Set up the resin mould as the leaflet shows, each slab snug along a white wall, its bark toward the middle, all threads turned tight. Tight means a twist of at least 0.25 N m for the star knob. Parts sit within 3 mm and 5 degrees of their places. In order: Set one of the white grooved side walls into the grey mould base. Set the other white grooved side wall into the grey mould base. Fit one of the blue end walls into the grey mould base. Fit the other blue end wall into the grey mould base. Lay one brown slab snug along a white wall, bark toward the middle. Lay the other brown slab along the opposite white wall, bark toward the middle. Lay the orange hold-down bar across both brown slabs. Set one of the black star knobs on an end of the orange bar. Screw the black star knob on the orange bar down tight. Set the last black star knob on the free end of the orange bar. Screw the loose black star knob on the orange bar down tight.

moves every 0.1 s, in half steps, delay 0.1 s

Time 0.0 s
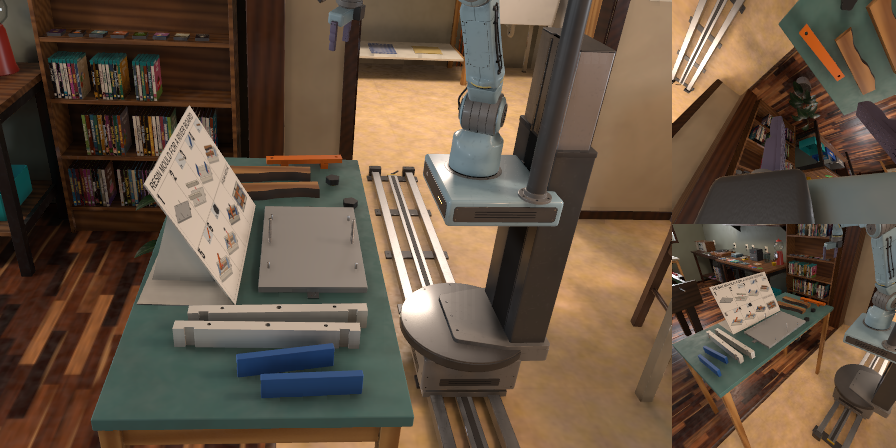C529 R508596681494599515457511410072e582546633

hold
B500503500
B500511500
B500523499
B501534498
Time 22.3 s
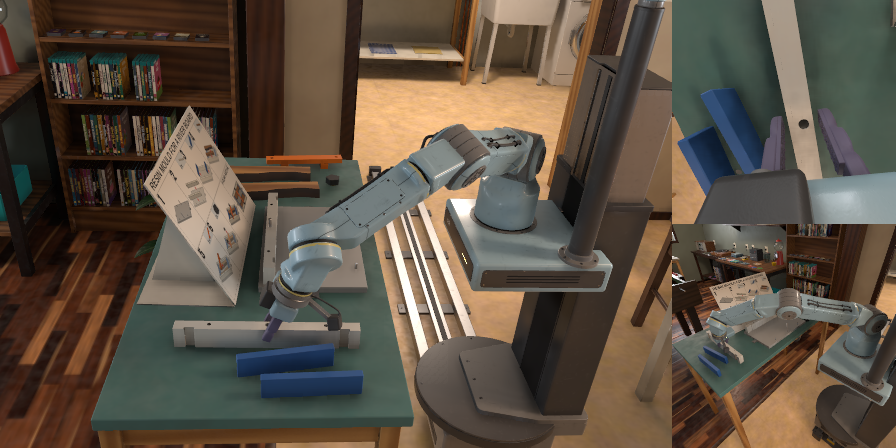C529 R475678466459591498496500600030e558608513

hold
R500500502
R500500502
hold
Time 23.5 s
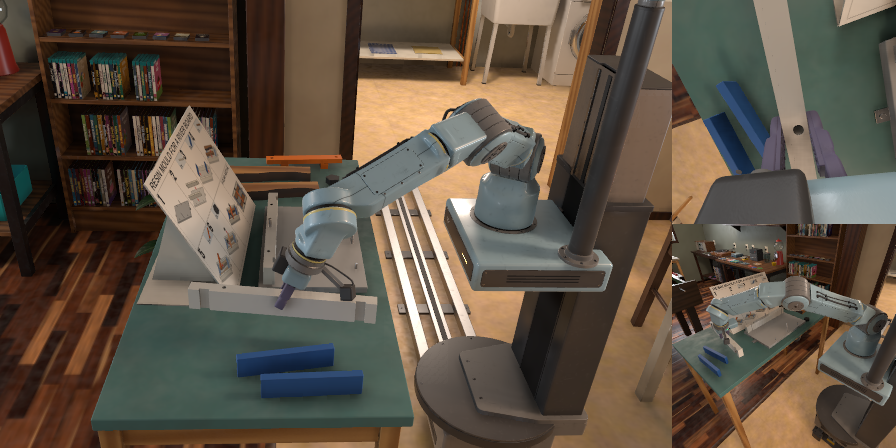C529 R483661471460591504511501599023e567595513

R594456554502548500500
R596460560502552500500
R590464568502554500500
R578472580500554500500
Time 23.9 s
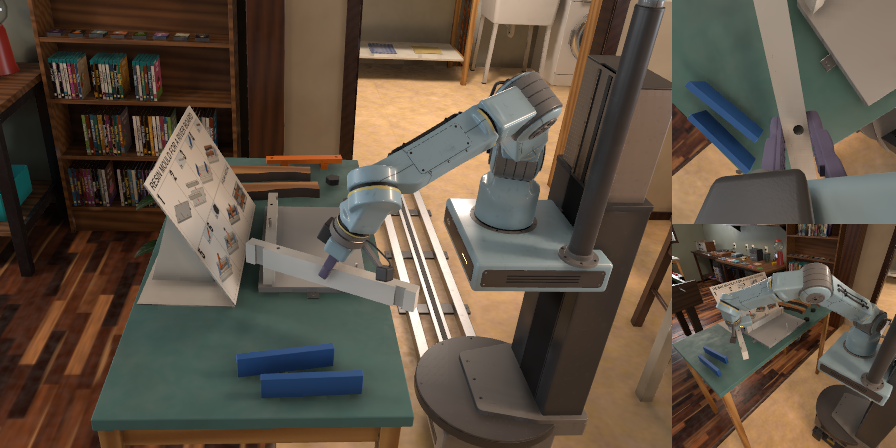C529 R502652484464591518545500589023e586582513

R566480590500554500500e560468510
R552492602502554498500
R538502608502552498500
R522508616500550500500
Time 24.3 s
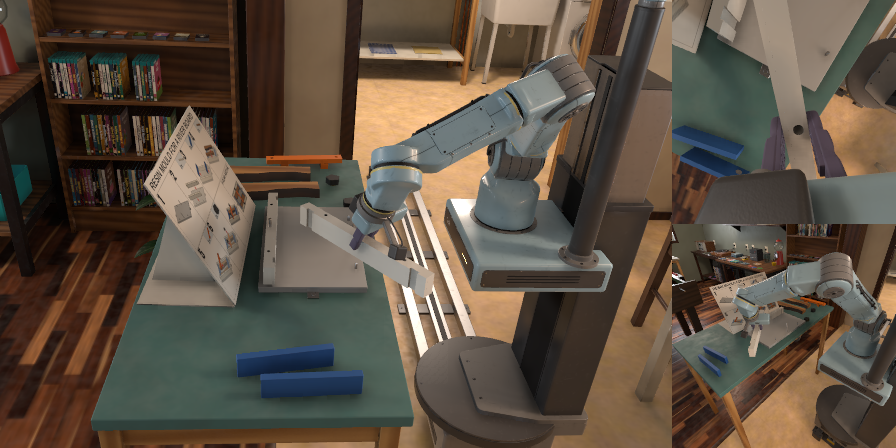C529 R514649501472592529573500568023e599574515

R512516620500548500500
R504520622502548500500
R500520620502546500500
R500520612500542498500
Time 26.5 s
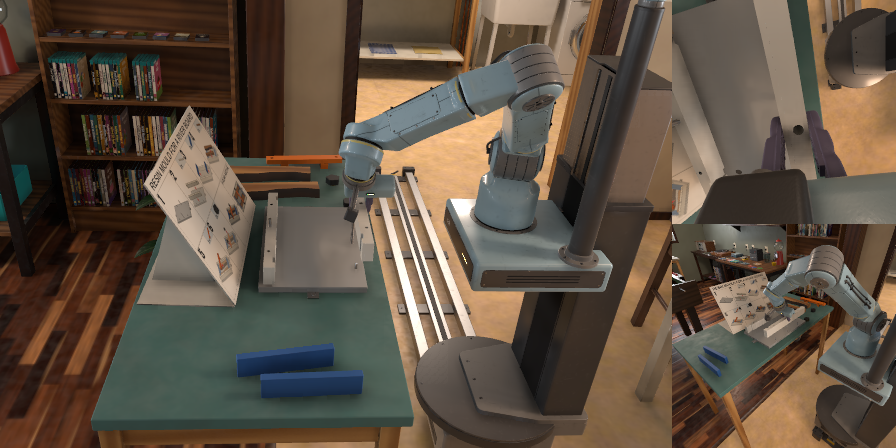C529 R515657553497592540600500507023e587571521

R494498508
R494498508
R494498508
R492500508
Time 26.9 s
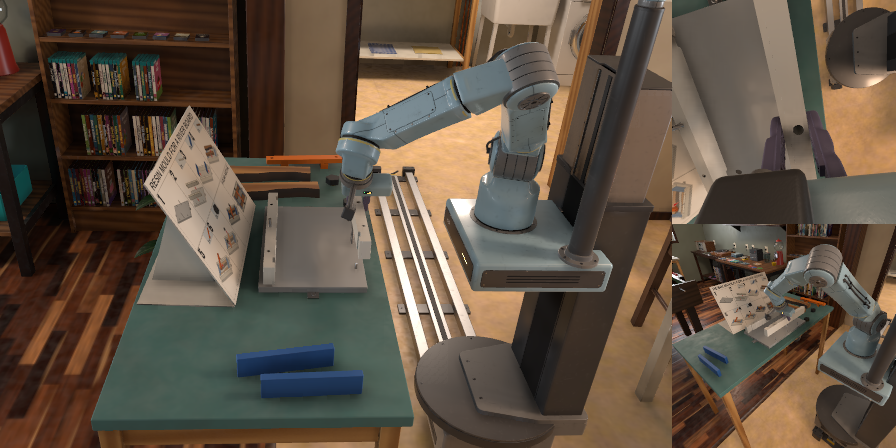C529 R514658555497592539600500507023e586571522

R492500508
R494500508
R496500506
R498506502
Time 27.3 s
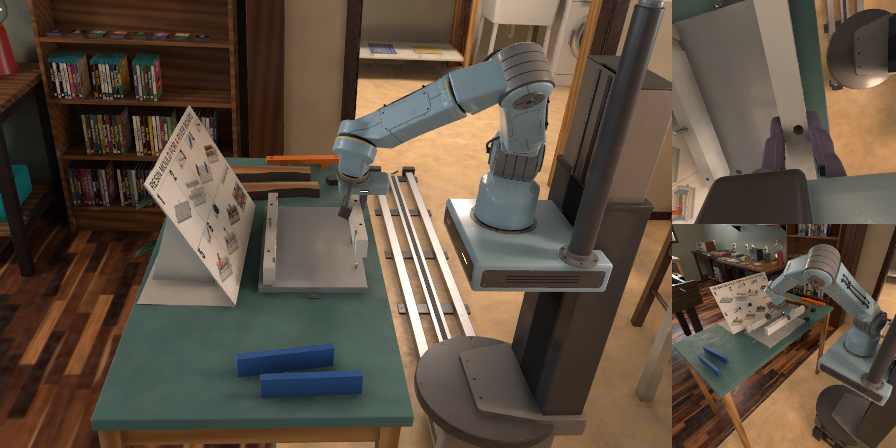C529 R512658556497592539600500507023e584571522

R500508500
R500510500
R500510500
R500510500
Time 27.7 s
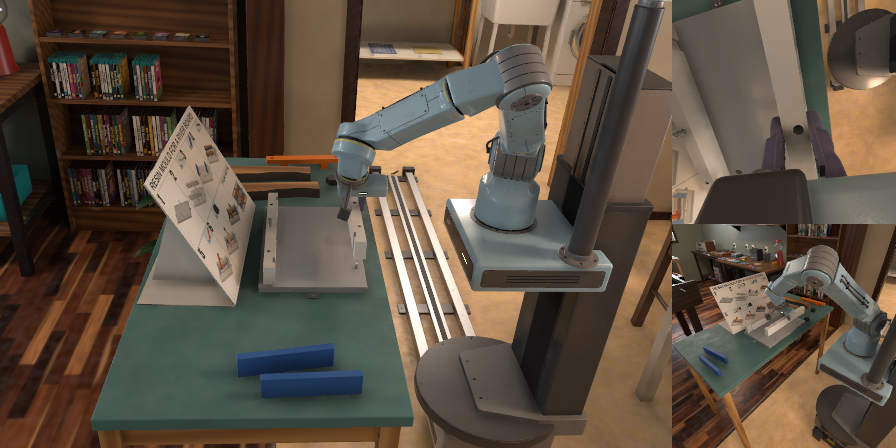C529 R512659557497592539600500507023e583572522

R502508500
R502508500
R500508500
R500510500e498512492
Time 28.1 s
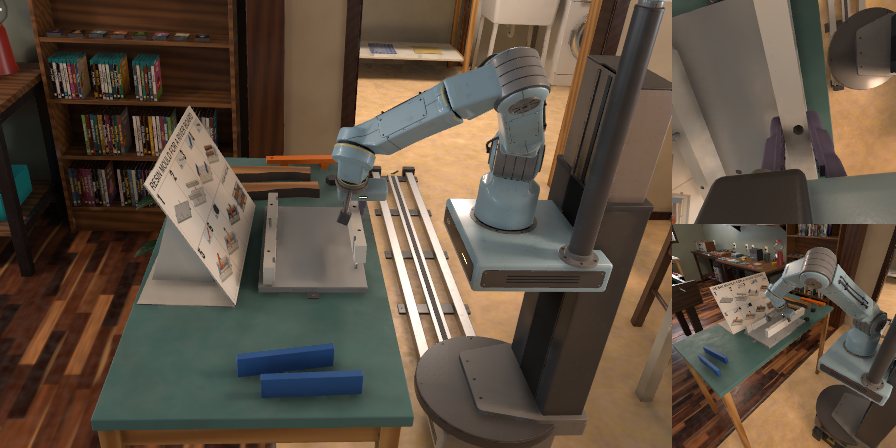C529 R512662557497592539600500507023e582573521

R500510500
R500508500
R500508500
R500510500
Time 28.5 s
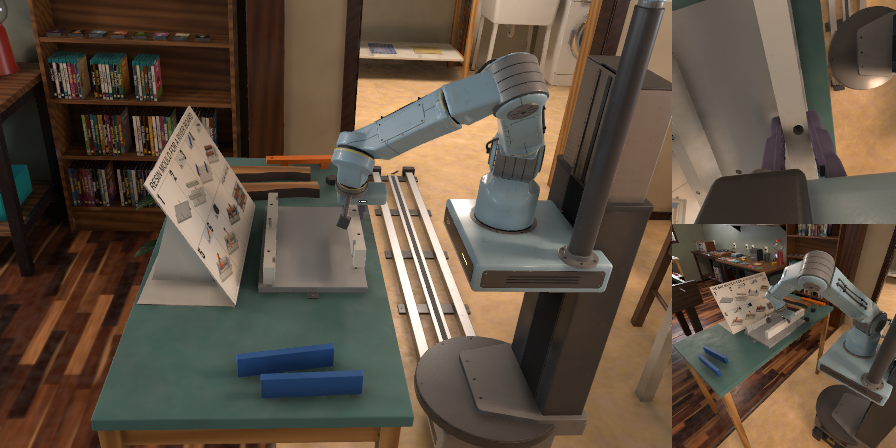C529 R512664557497592539600500507023e581575520

R500510500
R500508500
R500508500
R500510500
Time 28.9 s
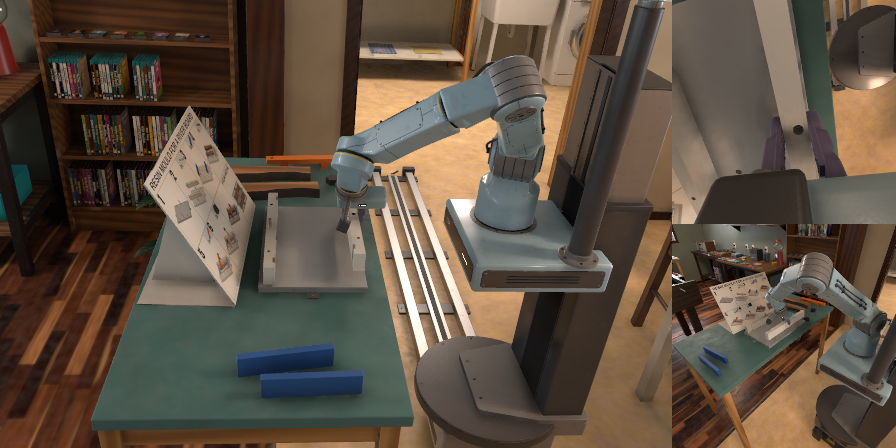C529 R512667557497592539600500507023e580577519

R500510498
R500508498
R500508500
R500510502
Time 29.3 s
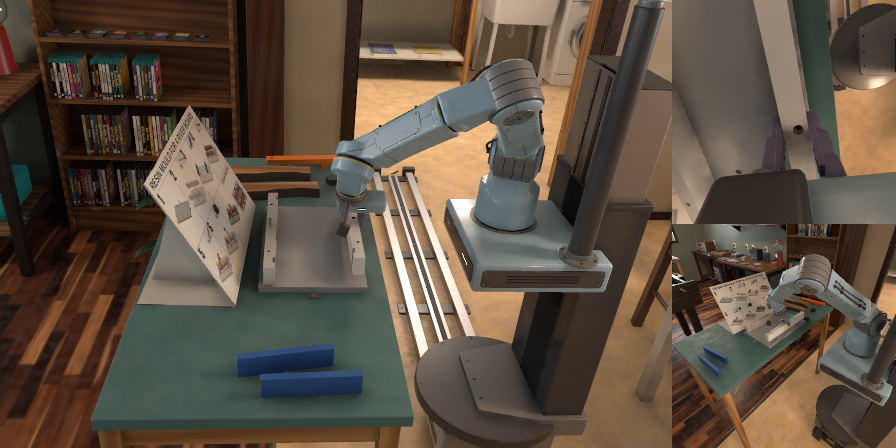C529 R512669557497592539600500507023e580578519

R502510500
R502508498
R500508500
R500510500
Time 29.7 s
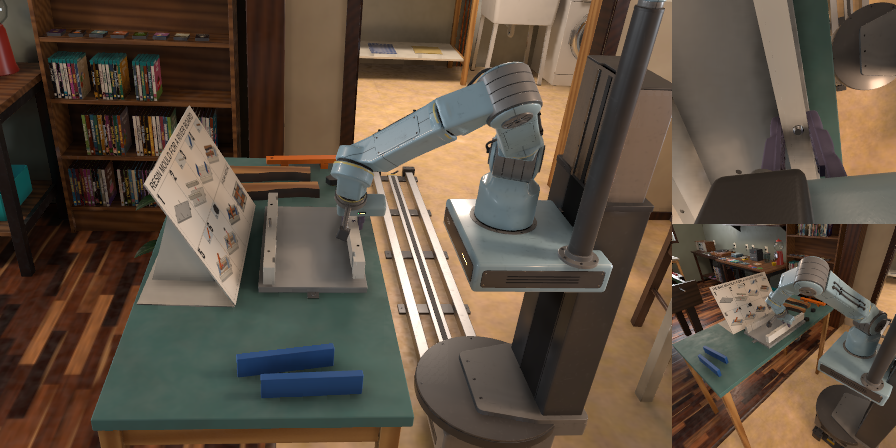C529 R512671557497592539600500507023e579579518

R500510500
R500508500
R500506500
R502506500
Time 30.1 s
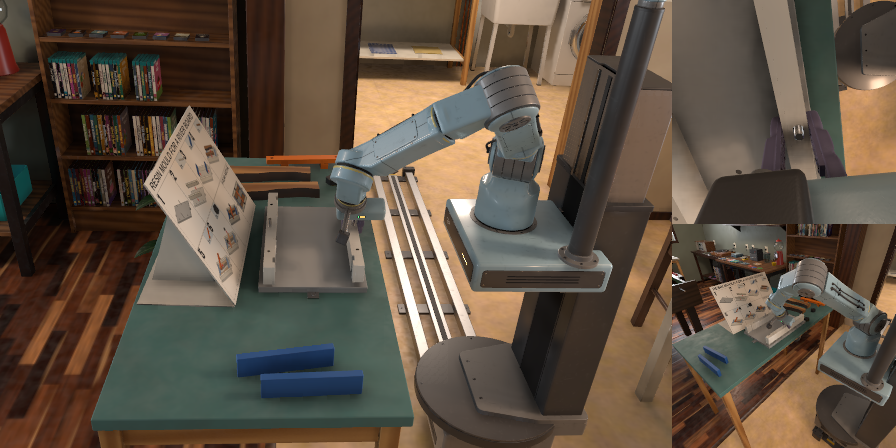C529 R512674557497592539600500507023e578580517

R502504500
R500504500
hold
hold
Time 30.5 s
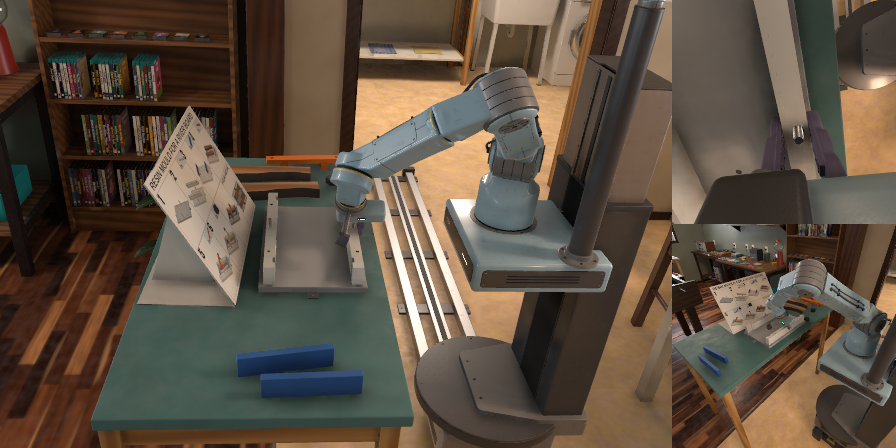C529 R512675557497592540600500507023e577581517

R500502500500500500514
hold
hold
hold
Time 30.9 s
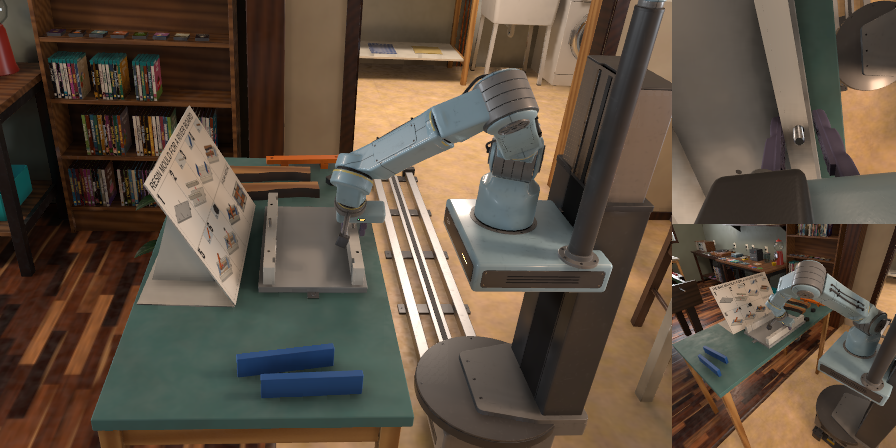C529 R512675557497592540600500507035e577582517

R500498498
R496484492
R492468486500500500505
R492454476500498500500
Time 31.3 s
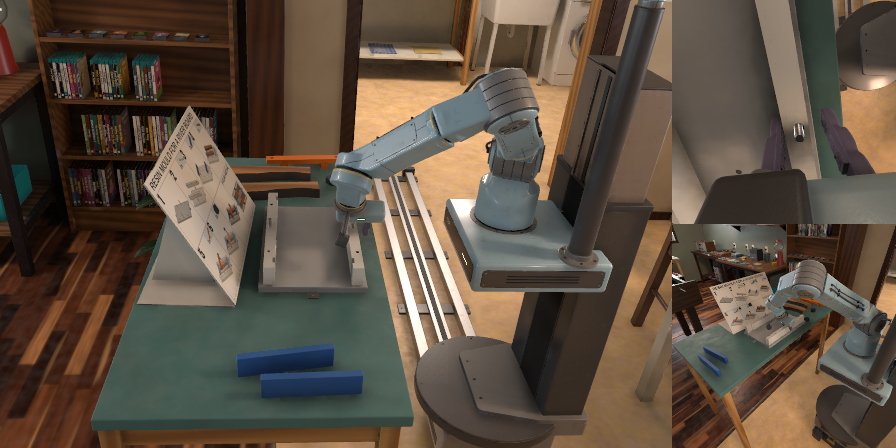C529 R512674556497592540600500507037e578581517

R496450466500494500504
R496464454500484500500
R494484444500474500500
R490496424500464500500
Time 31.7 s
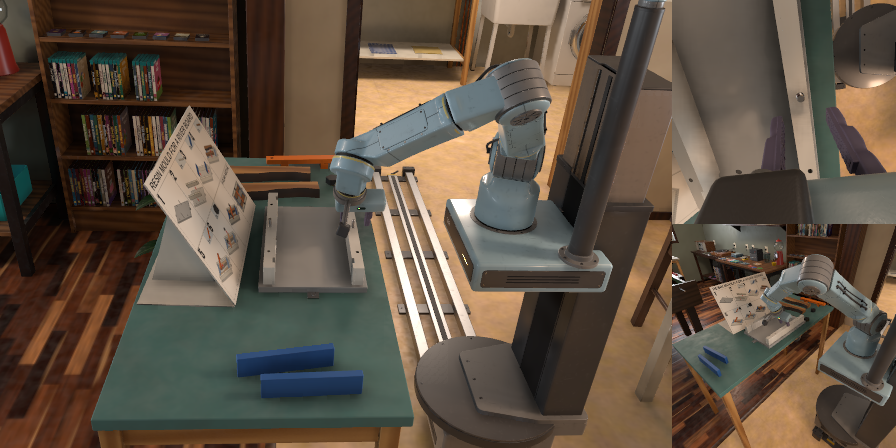C529 R511665549495592539599500512042e583577518

R488498410500454500500
R486500400500450500500
R486500394498448500500
R486502394498446502500
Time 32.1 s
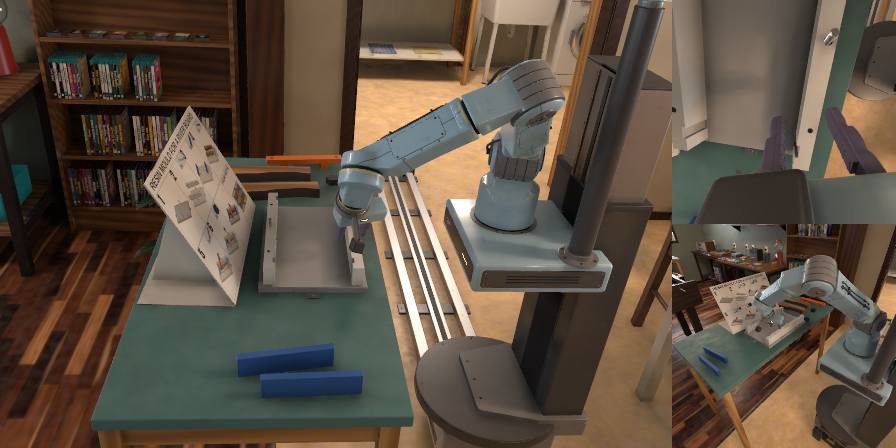C529 R508664530483592536590500543042e588577516

R486502394500446502500
R488504394500448500500
R486508390500446500500
R486508394500448500500
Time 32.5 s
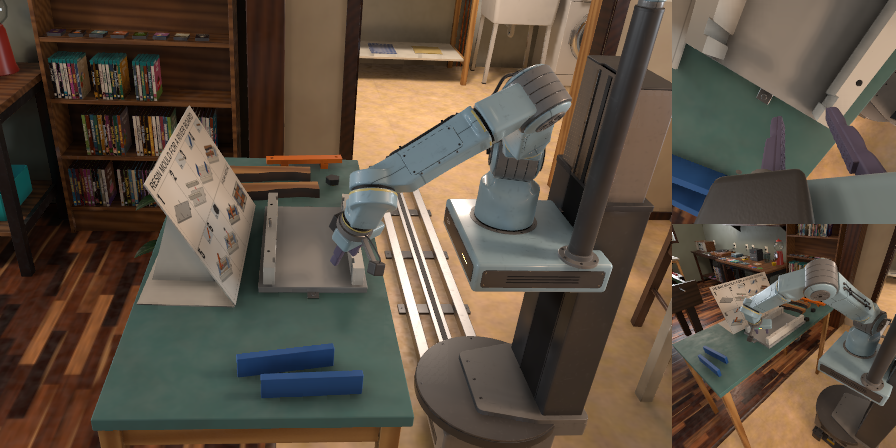C529 R506664510471592528570500572042e589579514

R488510392498448500500
R488512394498448500500
R488514394500446500500
R488514394500446500500
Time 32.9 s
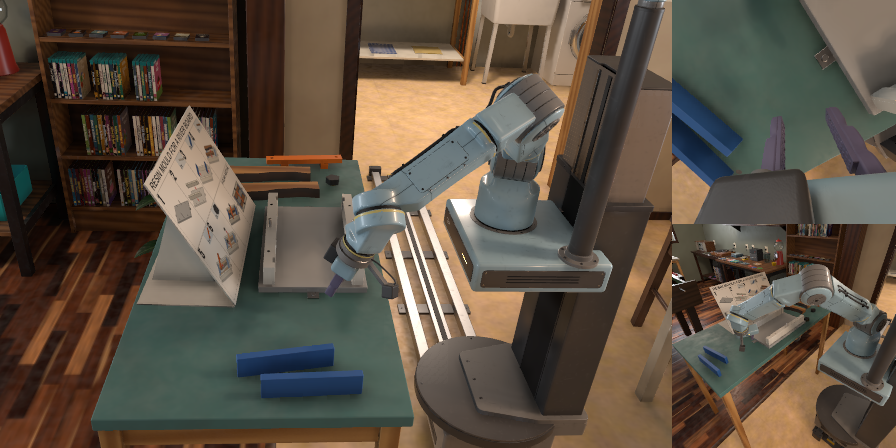C529 R503666486463592515537500593042e586583512

R488514396498448500503
R488514404498452500500
R490514416498458500500
R494510436498468500500
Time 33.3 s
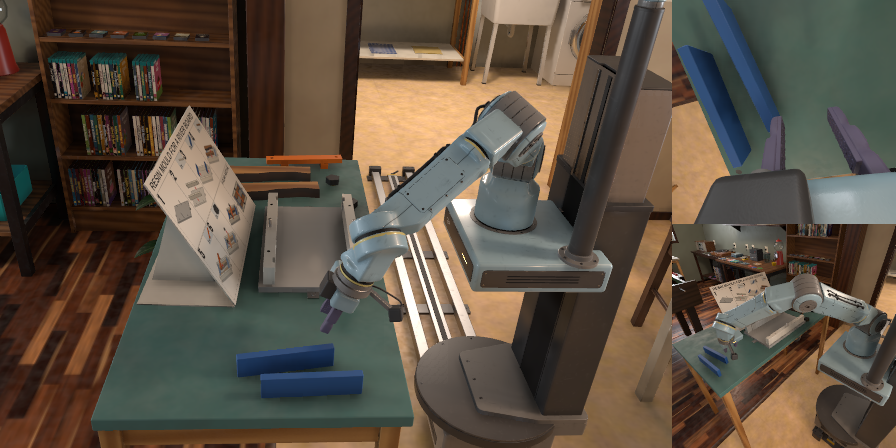C529 R500669461460592498494500600045e579591510

R496506458498480500500
R496502480500490502500
R498502494
hold
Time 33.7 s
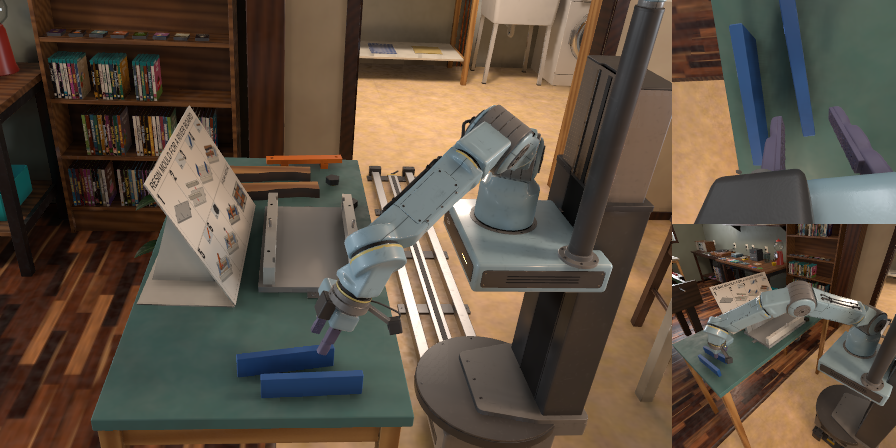C529 R499671451461591491477500597045e575596509

hold
hold
R484504504498502498493
R472510506498502498487
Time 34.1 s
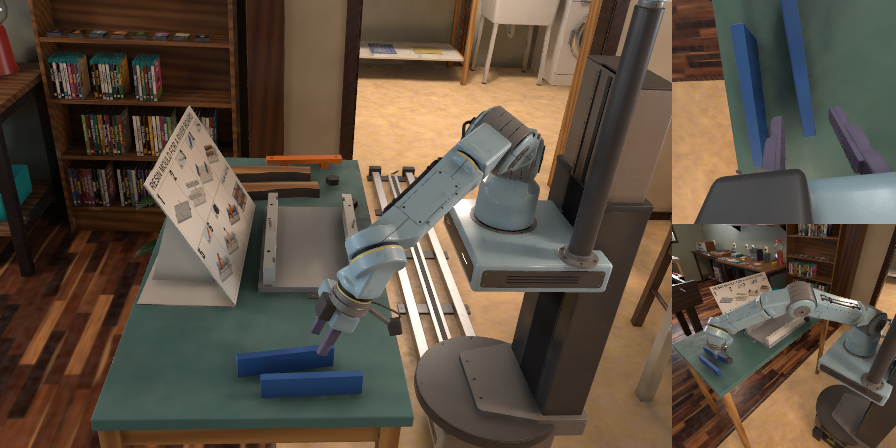C529 R500671451460591491477500597045e575597509

R466520506500502500500
R474528504500502500490
R478532502
R484530502500500500492
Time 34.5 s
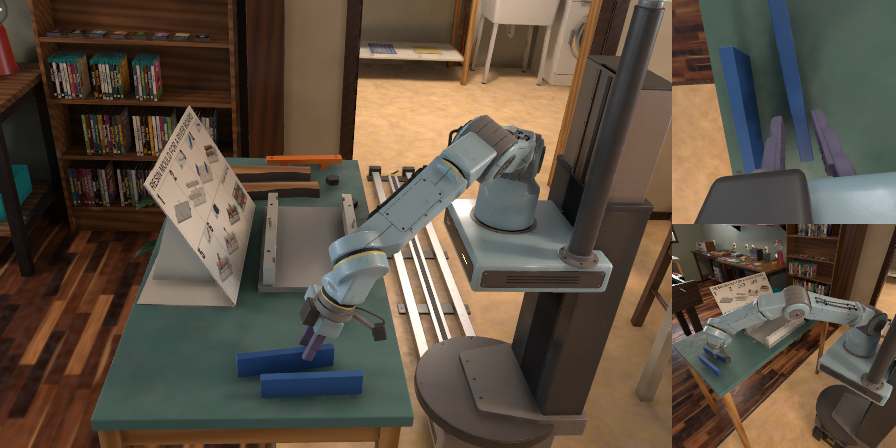C529 R493676452461592491478501598028e570601509

R490518504
R496506506500500500485
hold
R500500502
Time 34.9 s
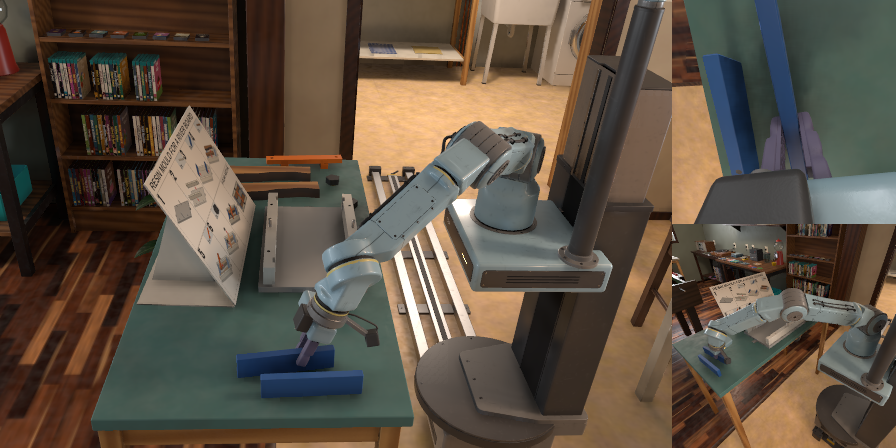C529 R491679452461592491478501598015e567604509

R500500502
hold
hold
R500480500
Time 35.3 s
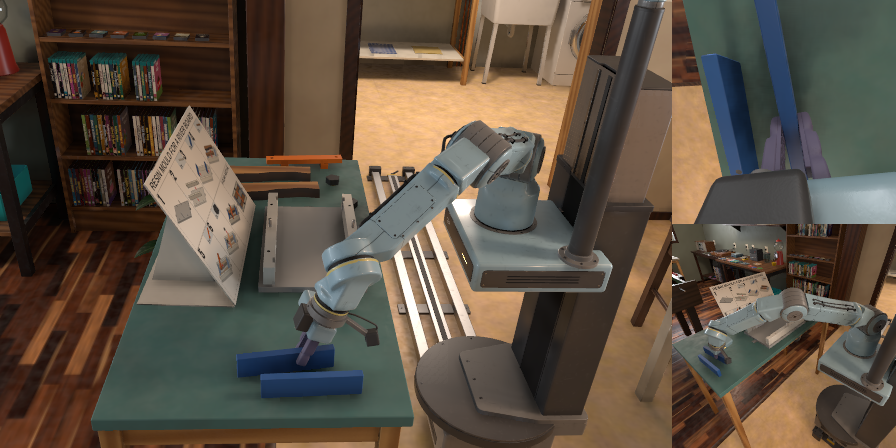C529 R491679453461592491478501598014e567604509

R502460504
R502438514
R504432528500502500500e520446514
R508440550500504500500
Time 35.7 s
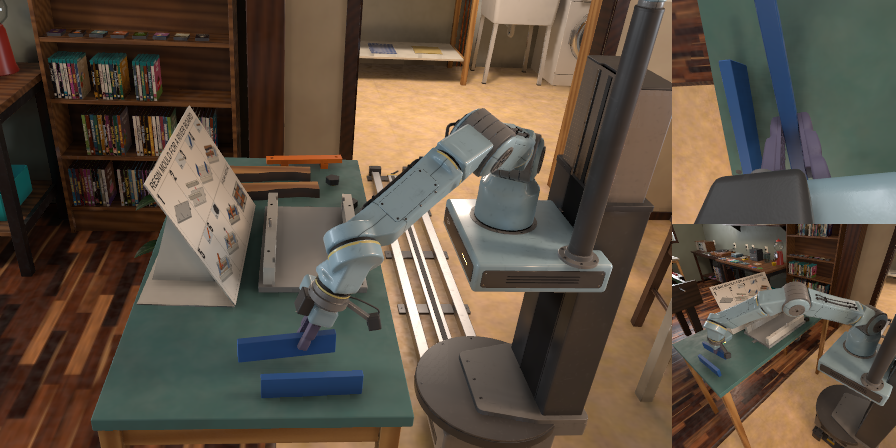C529 R491669455461592491478501598014e568599511

R514456570500504500500
R514472594500506500500
R518480612500508500500
R520488620502508500500
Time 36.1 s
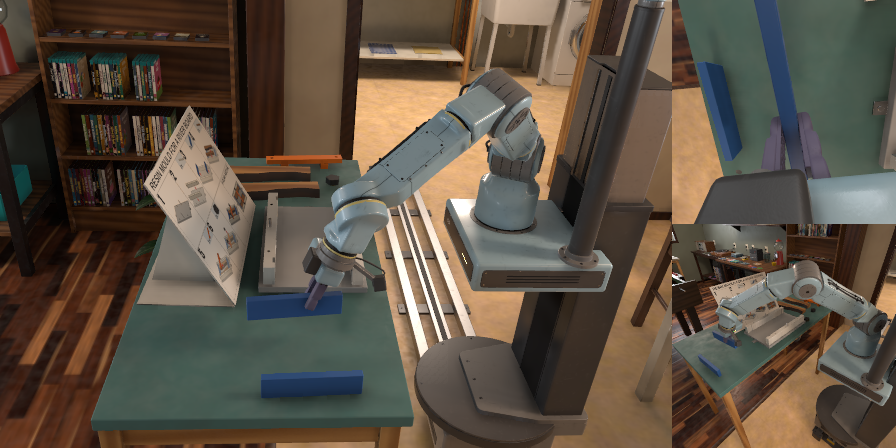C529 R494661472461592492482501598014e574582517

R522494624502508500500
R522500622502508500500
R520502620500508500500
R518502612500508500500
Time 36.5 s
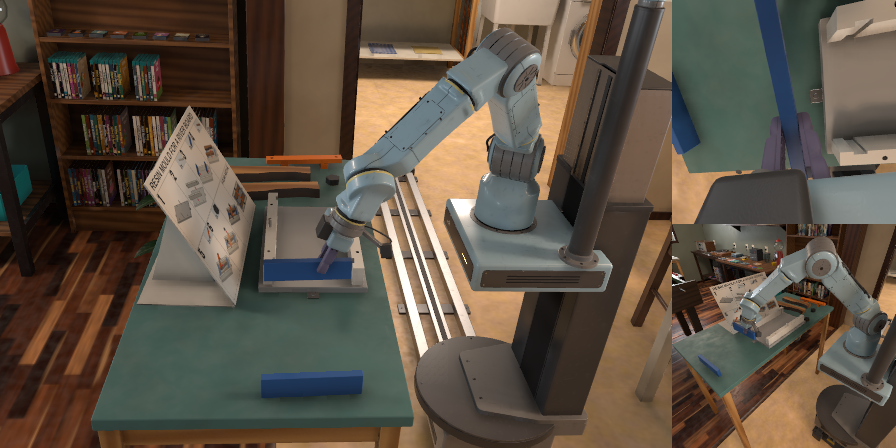C529 R498660495460592494487501599014e578567529

R516504596502508500500
R512504574
R506504550500502500500
R504502524500502500500
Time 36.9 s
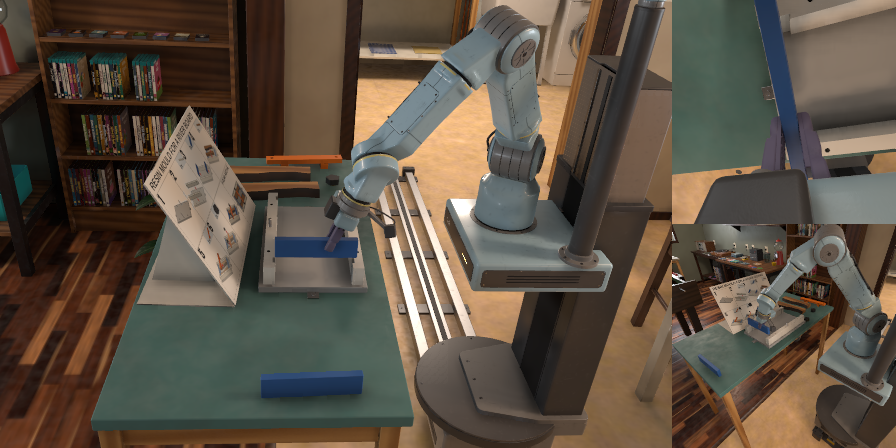C529 R501661518460591496492500600014e578559539

hold
hold
hold
hold
hold
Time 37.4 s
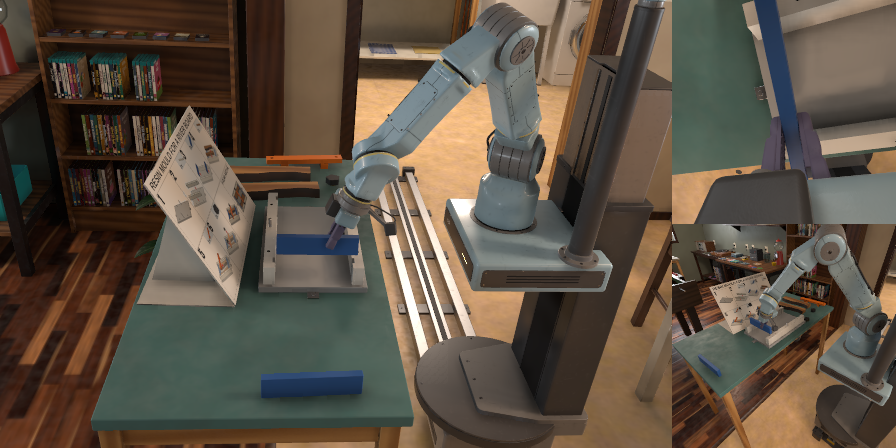C529 R502661519460592497493500600014e578558540

hold
R498500500
R496502498
R494504498
R494504496
R496504496
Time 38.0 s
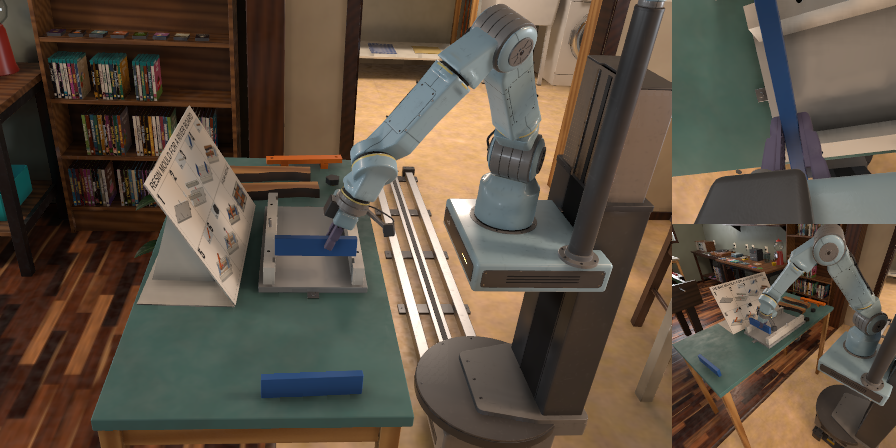C529 R501662519460592497493500600014e577559540

R496506498
R496506498
R498508500
R500510500
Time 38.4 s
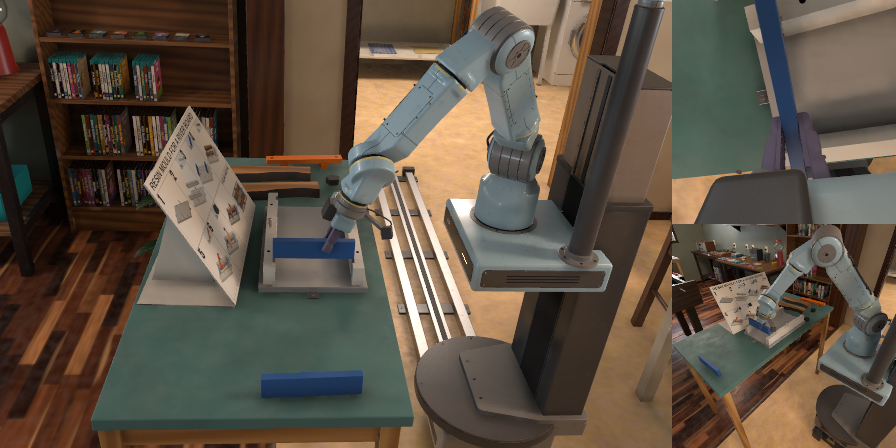C529 R500663518460592497493500600014e576560539

R500510500
R500510500
R500510502
R500510500
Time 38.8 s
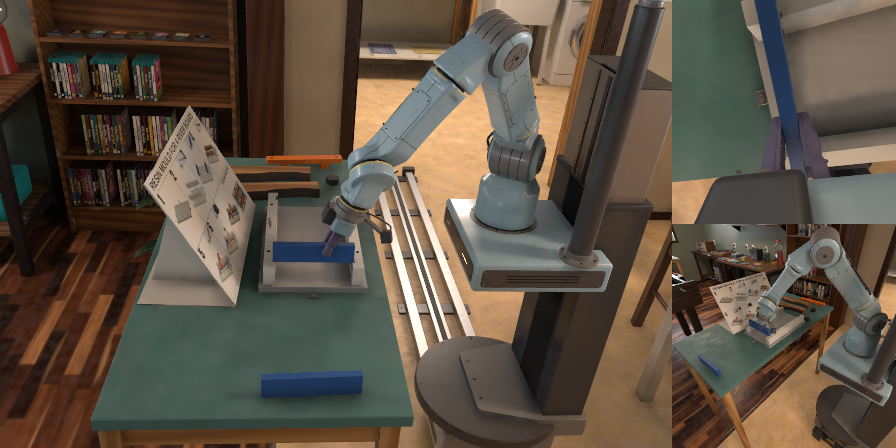C529 R500666518460592497493500600014e575561538

R500510500
R502510500
R502510500
R500510500
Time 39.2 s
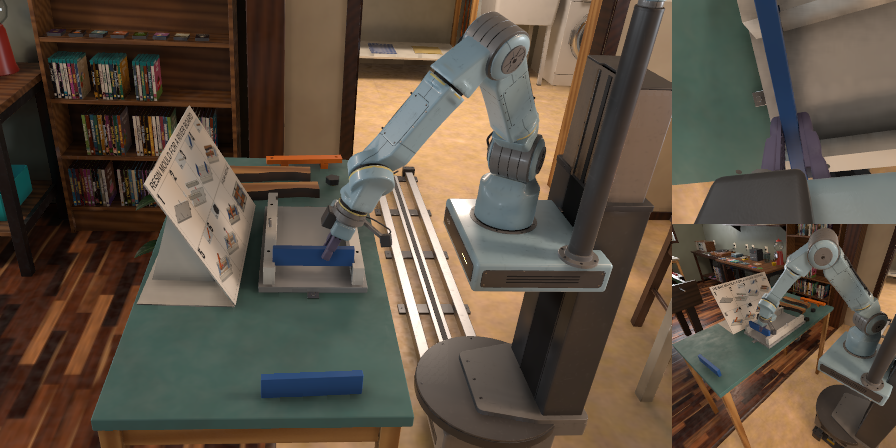C529 R500668519460592497493500600014e574562538

R498510500
R500510500
R500508500
R500510500
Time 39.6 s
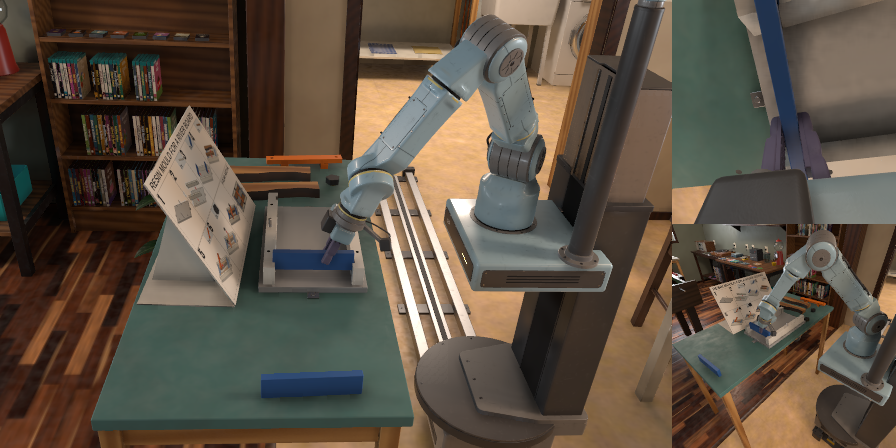C529 R500670518460592497493500600014e573563537

R500510500
R500510500
R500510500
R500510500
